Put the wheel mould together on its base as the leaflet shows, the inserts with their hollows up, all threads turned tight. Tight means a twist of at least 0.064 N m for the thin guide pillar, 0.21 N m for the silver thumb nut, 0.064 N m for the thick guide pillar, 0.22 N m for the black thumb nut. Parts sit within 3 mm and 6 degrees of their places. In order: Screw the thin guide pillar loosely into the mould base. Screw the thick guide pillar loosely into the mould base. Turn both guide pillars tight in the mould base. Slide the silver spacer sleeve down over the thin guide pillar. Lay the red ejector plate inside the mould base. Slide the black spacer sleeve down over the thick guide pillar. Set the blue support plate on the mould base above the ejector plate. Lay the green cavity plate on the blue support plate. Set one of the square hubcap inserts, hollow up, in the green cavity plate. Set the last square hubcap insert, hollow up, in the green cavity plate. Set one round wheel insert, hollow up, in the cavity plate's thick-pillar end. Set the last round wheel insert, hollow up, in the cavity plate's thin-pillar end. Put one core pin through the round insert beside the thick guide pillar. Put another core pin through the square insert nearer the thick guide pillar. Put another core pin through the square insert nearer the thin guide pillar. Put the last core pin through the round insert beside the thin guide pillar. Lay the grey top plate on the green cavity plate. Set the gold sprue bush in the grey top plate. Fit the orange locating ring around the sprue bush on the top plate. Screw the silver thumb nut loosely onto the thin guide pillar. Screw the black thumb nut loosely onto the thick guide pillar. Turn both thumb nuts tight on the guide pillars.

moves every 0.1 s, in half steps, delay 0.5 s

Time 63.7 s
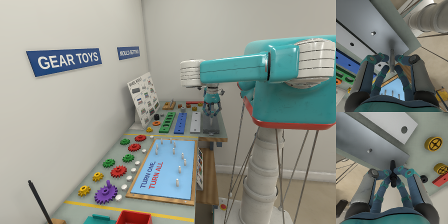C522 R564597526500600501540500592008t500490622i514500624m500512622r492500622e621552570 L554596465500600500599500488022t500518623i518500623m500482623r482500623e520528402

Rt502520486i460504462m504465470r529505477 L500498500500502500500t500496500r505500500
Rt502520486i460504462m504465470r529505477 Lt500496500i496500500m500504500r505500500
Rt502520487i460504462m504465470r528505477 L500498500500500500500t500496500i496500500m500504500r505500500
Rt502520486i460504461m504465470r528505477 Lt500496500i496500500m500504500r505500500
Rt502520486i460504461m505465470r528505477 Lt500501500i496500500m500504500r501500499
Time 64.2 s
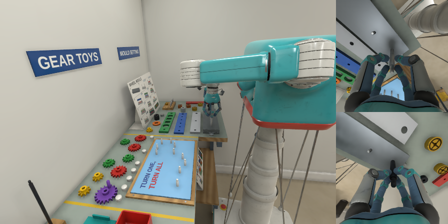C522 R564597526500600501540500592008t500490622i514500624m500512622r492500622e621552570 L554596465500600500599500488018t500515623i516500623m500484623r485500623e520528402

Rt502520487i460504462m505465470r528505478 Lt500499499i499500499m500501499r503500498
Rt502520486i460504461m505465470r528505477 L502498501500504500500t500489494i485500491m500515491r517500490
Rt502519487i460504462m505466471r528506478 L502498501500534500500t500479487i473500480m500526480r529500479
Rt502519487i460504461m505466470r528506478 L502496501500566500500t500481488i474500482m500525482r528500480
Rt502519487i460504461m505465470r528506478 L501496502500582500500i475500482r526500481
Rt502519487i460504461m505465470r528506478 L501496502502578501500t500482488i474500481m500526481r528500479
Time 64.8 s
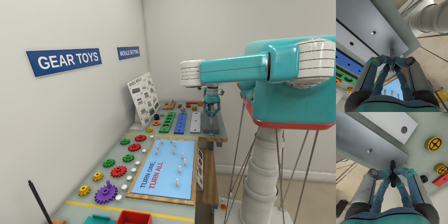C522 R564597526500600501540500592008t500490622i514500623m500512622r492500622e621552570 L554596465500600500599500487010t500512623i512500624m500489623r489500624e520528402

Rt502519487i460504461m505465470r528506478 L501496502502550501500t500479485i471500477m500529477r531500475
Rt502519487i460504461m505466471r528506479 Lt500477483i469500474m500531474r533500472
Rt502519487i459504461m505466471r527506479 L501496502500504500500t500476482i468500472m500532472r534500470
Rt502519487i459504460m505465470r527506478
Rt502519487i459504460m505466470r527506478
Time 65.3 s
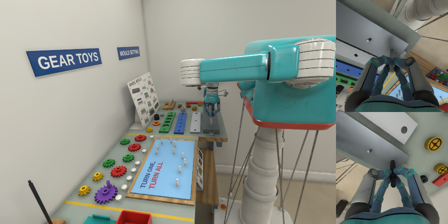C522 R564597526500600501540500592008t500490622i514500623m500512622r491500622e621552570 L554596465500600500582499443006t500510622i510500622m500490622r491500623e520526402

Rt502519487i460505460m505466471r527506479 L502496501500506500500
Rt502519487i459505460m506466471r527506479 L501496502500530500500e500504500
Rt502519487i459505460m506466471r527507479 L501496502502556501500
Rt502519487i460505460m506466471r527507479 L501496502502568501500
Rt502519487i459505460m506466471r527507479 L499496502499566502500
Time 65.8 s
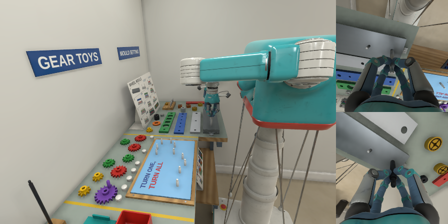C522 R564597526500600501540500592008t500490622i514500623m500512622r491500622e621552570 L554596465501600500573499432006t500509622i509500622m500491622r491500622e520526402

Rt502519488i459505460m506466471r527507479 L499496502500542500500
Rt502518488i459505460m506466471r527507479
Rt502518488i459505460m506466471r527507480 L499496502502504501500
Rt502518488i459505460m506466471r527507480
Rt502518488i459505460m506466471r526507480
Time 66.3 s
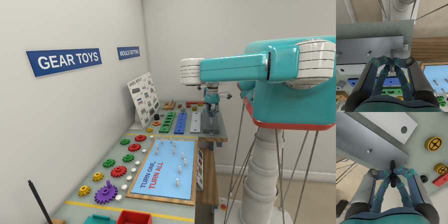C522 R564597526500600501540500592008t500490622i514500623m500512622r491500622e620552570 L554596465501600500547500412006t500509622i509500621m500491622r490500623e520526402

Rt502514492i465502472m502472480r521502486 Lt500481487i475500481m499525481r529500478
R499496502499504502500t501505498i486502493m502489495r508502496 L499496502500502500500t500493496i491500495m500510495r511500494
Rt500499500i501500500m500501500r499500500 L499496502500504500500t500501500i501500500m500499500r499500500
Rt500498500i502500500m500502500r499500500 L502496501500502500500t500502500i502500500m500498500r498500500
R499494502t500498499i503500499m500503499r498500499 L500496500500496500500t500502500i503500500m500497500r497500500
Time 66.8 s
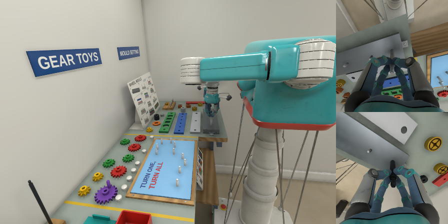C522 R564596526500600501540500592009t500489622i514500623m500512622r491500622e620552570 L554596465500600500530500405006t500509622i509500621m500491621r490500623e520525402

R499476502500498500500t500497499i503500499m500504499r497500499 L500486500500484500500t500503499i503500499m500496499r497500499
R499454502t500488499i511500499m500512500r486500499 L500474500500468500500t500504499i505500500m500495500r495500499
R499442518501498498500t500482500i515500500m500516501r478500499 L502462499500450500500t500504500i504500501m500495501r496500500
R497446541501496498500t500487500i512500500r483500500e512442518 L502452494500438500500t500502501i504500502
R493470569500492500500t500494501r491500501e532430518 L494450477500432500500t500501501i502500501m500498501
R490496593500488500500r498500501e546440513 L486452456500430500500
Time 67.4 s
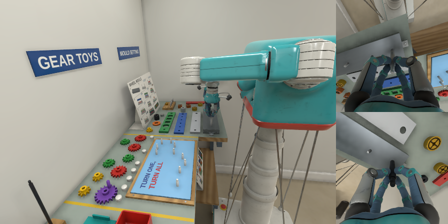C522 R564596527499600500542500591015t500486623i516500624m500514623r488500623e621552571 L554596465500600500530500405011t500513623i512500622m500489622r487500623e520525402

R491514604498486499500 L477466429500430500500i501500500
R491524604498486499500 L471478406500428500500
R491534595500488500500 L467484397501428498500
R492536585502490501500 L467484397499428498500
R493530567502492501500 L469484397498428499500
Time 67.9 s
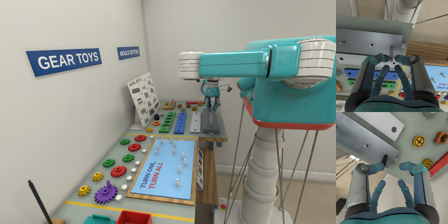C522 R562585538499600500537500593047t500469623i530500623m500530623r468500623e626537575 L553585462500600500574500433021t500518623i517500623m500483623r483500623e517519397

R496520543502494501500 L469484399498430499500
R500510521 L469484399498430499500
L469484399500430500500
R502496501500500500500 L469484399500430500500
L467484397498428499500
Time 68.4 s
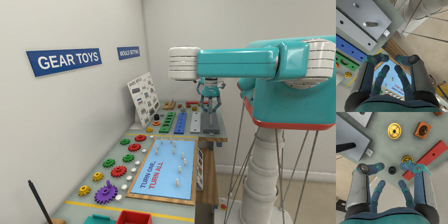C522 R559592562500600499527501596048t500469623i531500623m500531623r468500623e631535575 L545580439500600501599500487022t500518623i518500623m500483623r483500623e510516376

L467484397498428499500
L469482399500430500500
L467484399500430500500
L467484399500430500500e579470398
L469484399500430500500
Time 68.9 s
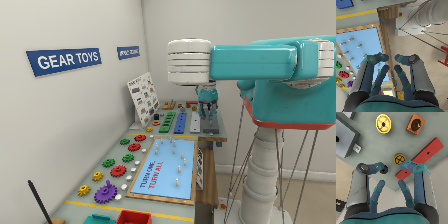C522 R559595568500600500525500597048t500469623i531500623m500531623r468500623e631536575 L535576409500600500583500556022t500518623i518500623m500483623r483500623e514511337

L467482397498430499500
L467484399498430499500
L467482399500430500500
R500498500 L468484401499434502500
L472484409498438501500
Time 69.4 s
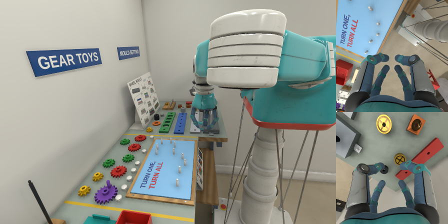C522 R559595568500600500525500597048t500469623i531500623m500531623r468500623e631536575 L527572384500600501536499593022t500518623i518500623m500483623r483500623e529506312

L479488429498450499500
L484492454500468500500
L492494477500484500500
L498496491
hold
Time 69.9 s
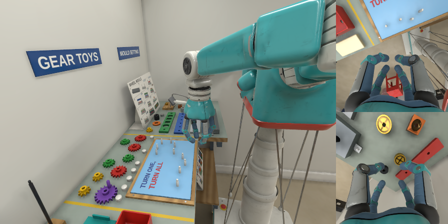C522 R559595568500600500525500597048t500469623i531500623m500531623r468500623e631536575 L517568355500600500466500594022t500518623i518500623m500483623r483500623e557499293

hold
B500500501
B500500509
B500500525
R501498498 L502498499 B500500543
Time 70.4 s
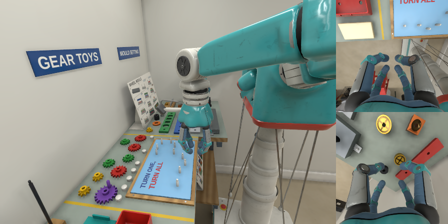C522 R559595568500600500525500597048t500469623i531500623m500531623r468500623e631536575 L514567346500600500447500585022t500518623i518500623m500483623r483500623e561498292

R499498498 B500501557
L501498498 B500502564
B500503567
R500498500500498500500 B500505563
B500507553
R500498500500500500500 B500508539
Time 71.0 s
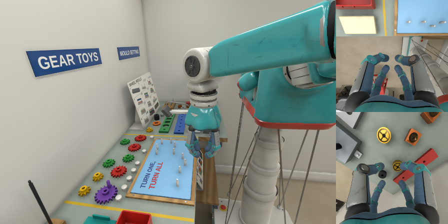C522 R550595564500600500519500598048t500469623i531500623m500531623r468500623e622536576 L520567341500600500442500581022t500518623i518500623m500483623r483500623e569498290

B500509522
L499498502
R503496503 L499498502
hold
hold
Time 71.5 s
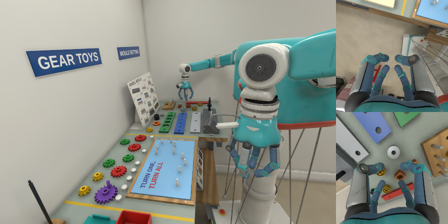C522 R521595548500600500496500600048t500469623i531500623m500531623r468500623e588536575 L541567323500600500425500567022t500518623i518500623m500483623r483500623e601498285

hold
hold
R502500501 B500500500
R501514498
R502528494
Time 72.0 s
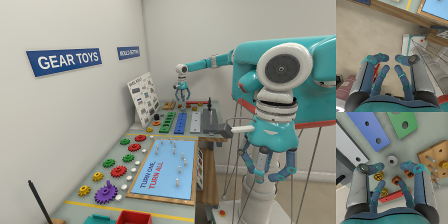C522 R518595546500600500493500600048t500469623i531500623m500531623r468500623e584536575 L545567321500600500423500564022t500518623i518500623m500483623r483500623e606498285

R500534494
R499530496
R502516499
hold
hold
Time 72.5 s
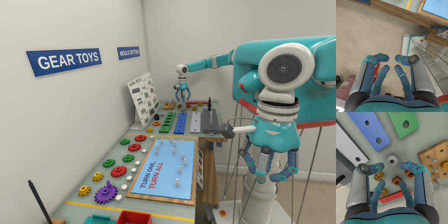C522 R518596546500600500492500600048t500469623i531500623m500531623r468500623e584537575 L546567321500600500423500564022t500518623i518500623m500483623r483500623e607498285

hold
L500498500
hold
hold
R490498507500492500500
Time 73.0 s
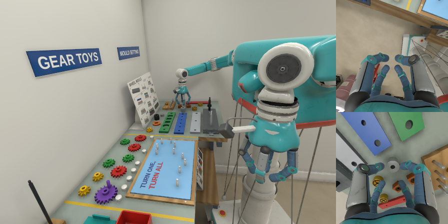C522 R518603545500600500492500600048t500469623i531500623m500531623r468500623e583541574 L545567321500600500423500564022t500518623i518500623m500483623r483500623e607498285

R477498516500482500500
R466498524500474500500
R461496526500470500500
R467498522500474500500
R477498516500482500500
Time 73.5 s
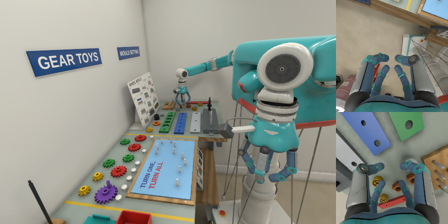C522 R517603545500600500490500600048t500469623i531500623m500531623r468500623e583541574 L545567321500600500423500564022t500518623i518500623m500483623r483500623e606498285

R489498509
hold
hold
hold
R500496500
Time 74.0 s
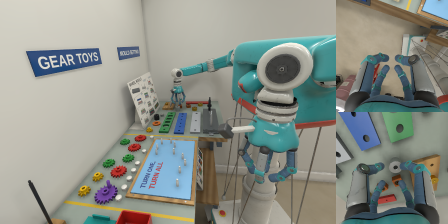C522 R508603551500600500468500595048t500469623i531500623m500531623r468500623e577542572 L545567321500600500423500564022t500518623i518500623m500483623r483500623e606498285

hold
hold
hold
R500514500
R498530501
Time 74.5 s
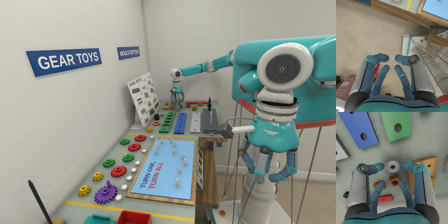C522 R507603551500600500468500595048t500469623i531500623m500531623r468500623e577542572 L545567321500600500423500564022t500518623i518500623m500483623r483500623e606498285

R498536501500498500500
R499534502
R502532501
R500526500
hold
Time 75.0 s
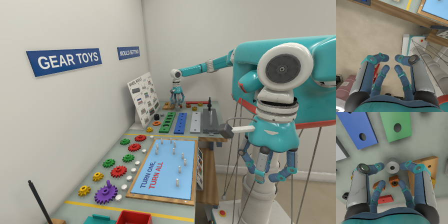C522 R507606552500600500468500595048t500469623i531500623m500531623r468500623e576544571 L545567321500600500423500564022t500518623i518500623m500483623r483500623e606498285

R501502498
hold
R502498501
hold
hold
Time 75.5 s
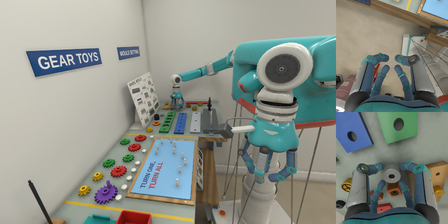C522 R507614552500600500467500594048t500469623i531500623m500531623r468500623e576548570 L545567321500600500423500564022t500518623i518500623m500483623r483500623e606498285

R502498501500502500500t500505500i496500500m500496500r504500500
Ri495500500m500495500r505500500
R500496500t500506500m500495500r505500500
Rt500506500i495500500m500495500r505500500
Rt500505500i495500500m500495500r505500500
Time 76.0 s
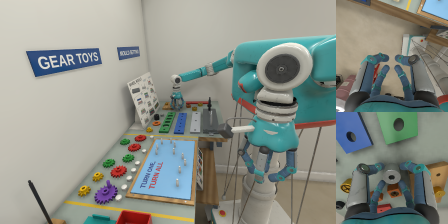C522 R507614552500600500467500594048t500469623i531500623m500531623r468500623e576548569 L545567321500600500423500564022t500518623i518500623m500483623r483500623e606498285

Rt500501500i495500500m500495500r505500500
Ri495500500m500500499r501500500
Rt500507497i493500497m500492497r507500497
Rt500518491i479500489m500477489r522500489
Rt500526485i467500479m500465479r534500479
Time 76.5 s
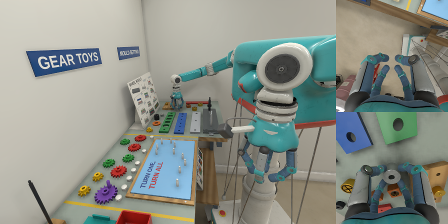C522 R507614552500600500468500595035t500477624i525500623m500525623r475500623e576548569 L545567321500600500423500564022t500518623i518500623m500483623r483500623e606498285

Rt500528483i465500475m500463475r537500475
Ri465500476
R502496501500498500500
hold
hold
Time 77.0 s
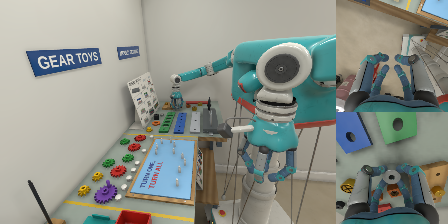C522 R507614552500600500468500595031t500479623i521500622m500523623r477500622e576549569 L545567321500600500423500564022t500518623i518500623m500483623r483500623e606498285

hold
R500492500 L502494501
R500480500e502492499 L502482501e501490498
R500462500e505480497 L502464499e501476498
R500450500501500502500e505472497 L502452499e502468499
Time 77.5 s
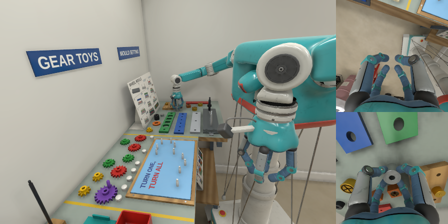C522 R507614552500600500467500594030t500479623i521500622m500523623r478500622e576548569 L545567321500600500423500564022t500518623i518500623m500483623r483500623e606498285

R502450499e505470497 L502452501e501468498
R501450498e503470497 L502454501e501468498
R500454500e501470496 L502458499e501466498
R502458501e501470496 L501458498e499468498
R502456499e502470494 L500458500e499468498
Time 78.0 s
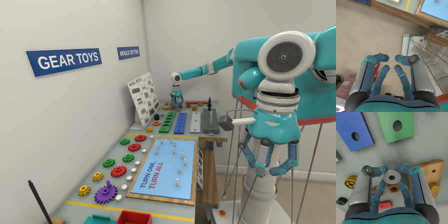C522 R507609552500600500467500594030t500479623i521500622m500523623r478500622e576546569 L545562321500600500423500564022t500518623i518500623m500483623r483500623e607496285

R500460500e502472494 L502462501e497468497
R502474501e500484492 L502476501e497478497
Re502498494
hold
hold
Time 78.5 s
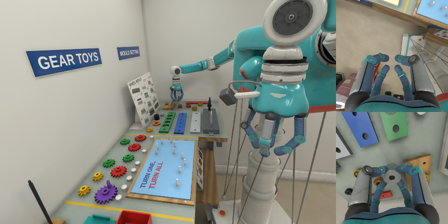C522 R507596552500600501467499594030t500479623i521500622m500523623r478500622e578536568 L545549321500600500423500564022t500518623i518500623m500483623r483500623e607485284

hold
hold
R510490480500492500500
R520486460500482500500
R532482439500474500500
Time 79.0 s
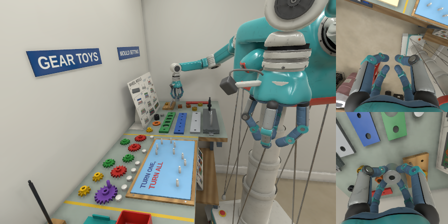C522 R507593552500600501467499594030t500479623i521500622m500523623r478500622e578535567 L545546321500600500423500564022t500518623i518500623m500483623r483500623e607482284

R541480424500468500500
R544478419498464499500
R545478417498464499500
R545478415500464500500
R546478413500464500500
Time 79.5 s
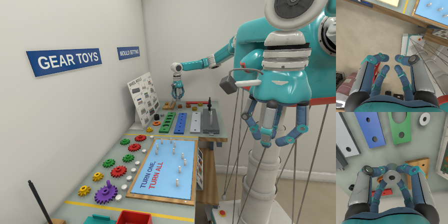C522 R511591544499600501456499590030t500479623i521500622m500523623r478500622e579534568 L545546321500600500423500564022t500518623i518500623m500483623r483500623e607482284

R546478413498462499500
R543478415498462499500
R543478415500464500500
R543478417500464500500e457510475
R540478420500464500500e449500475
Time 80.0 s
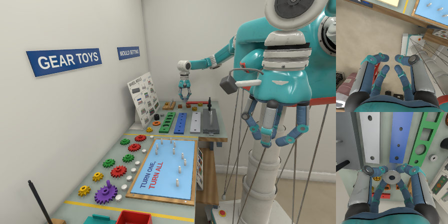C522 R523586521499600501429499570030t500479623i521500622m500523623r478500622e579536567 L545546321500600500423500564022t500518623i518500623m500483623r483500623e607482284

R537478421498464499500e440494470
R535478414498464499500e426488462
R537478409501464498500e411482449
R538478411501466498500e413482440
R543478417498466499500e419480433
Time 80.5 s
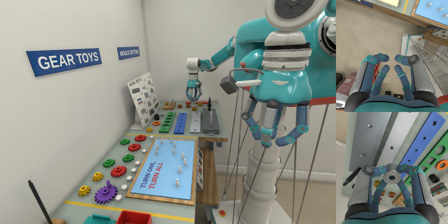C522 R534582498499600501409499541030t500479623i521500622m500523623r478500622e569539561 L545546321500600500423500564022t500518623i518500623m500483623r483500623e607482284

R546478426498466499500t500526485m499464475e426476433
R545482438501470498500e438486432
R533494457501480498500e466502451
R519506476498488499500
R509510492
